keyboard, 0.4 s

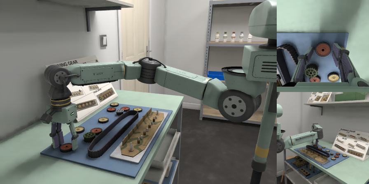R -262 385 639, 0 100 0, -93 0 36, 59. Base. Camera 417, 0 29 96, 100 1 0

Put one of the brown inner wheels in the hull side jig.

> f3 x21
